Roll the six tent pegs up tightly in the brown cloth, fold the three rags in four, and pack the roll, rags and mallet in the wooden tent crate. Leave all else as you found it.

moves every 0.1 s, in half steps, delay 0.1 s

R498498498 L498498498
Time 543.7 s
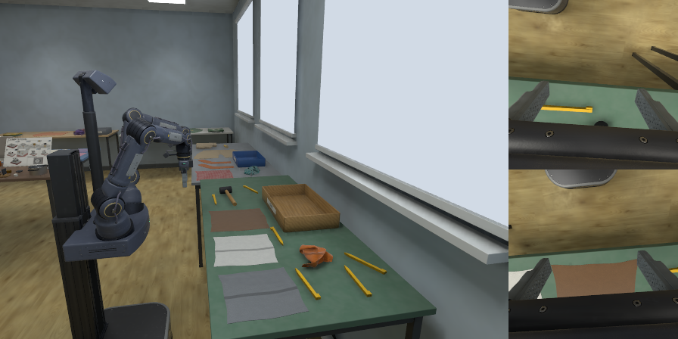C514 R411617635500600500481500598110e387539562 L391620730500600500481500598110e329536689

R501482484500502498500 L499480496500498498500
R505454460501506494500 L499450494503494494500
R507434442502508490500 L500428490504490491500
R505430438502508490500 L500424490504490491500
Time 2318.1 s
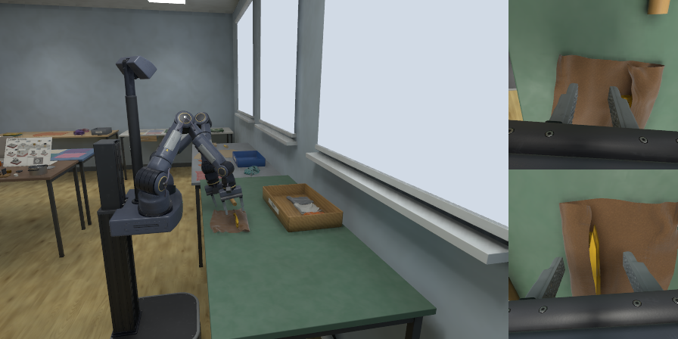C514 R477650621517599503403517485075e413538636 L452658665522597505596477516039e423544713

R516502537498502510500 L480498496497504514500
R517504540500500510507 L480500496497504516500
R515506539500500510500 L482508497497502514500
R515506539500500510506 L484514497498500512500
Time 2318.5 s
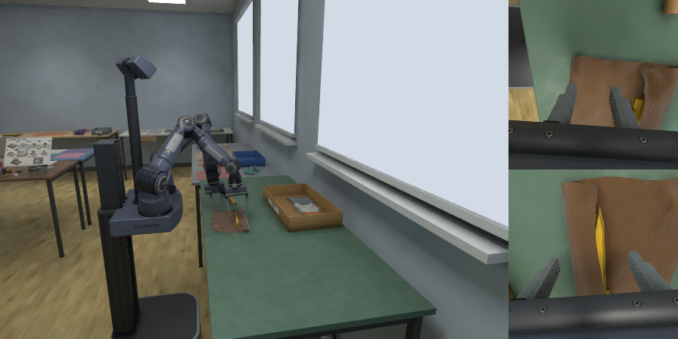C514 R480650629508600501401508486088e414545642 L448658665512599502598488514042e423545716

R515504541498500510500 L482520497498500512500
R514508535499500508500 L482522497498500510500
R510520524 L484524497498500510500
R506532511502500502500 L490522498499500508500
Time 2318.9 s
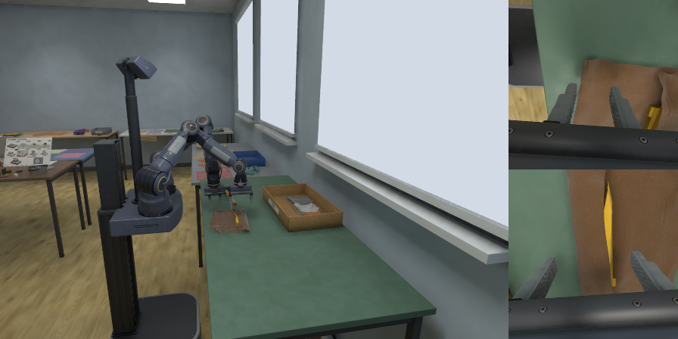C514 R484652638501600500401501486094e418551645 L445663665503600501599497514042e425549717

R501540504 L494524497
R500538500 L496522497
R498522498 L496512497
hold
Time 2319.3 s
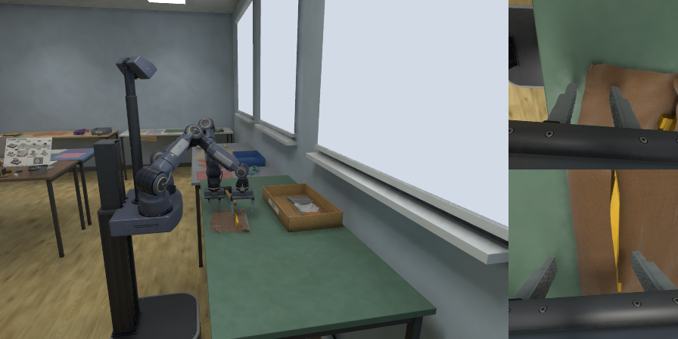C514 R485660640499600500401500486094e421556646 L444668664499600500599501514042e428553717

hold
hold
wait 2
R498498498 L500500498
hold
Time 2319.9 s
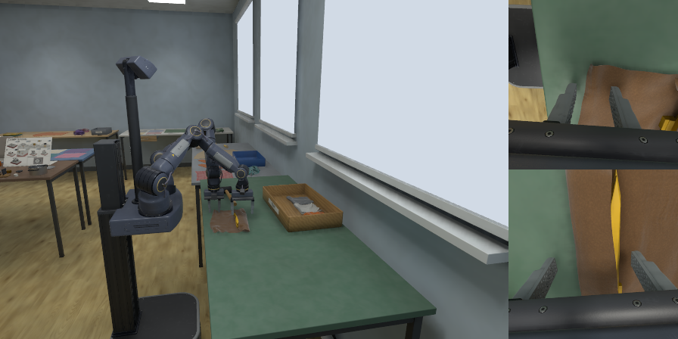C514 R485661640500600500401500486094e422556646 L444668664500600500599500514042e429553716

R498498498
hold
R498498498
R498498498500500500493
R488494488
R475486471500500500485
R466480463
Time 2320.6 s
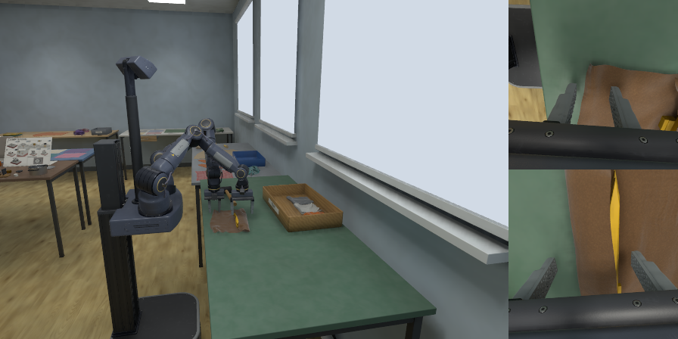C514 R484660639500600500401500486089e421555646 L444668664500600500599500514042e429553716

R464480461498498500493
R464484463 L498498498
R464488463500500500493
R462494463
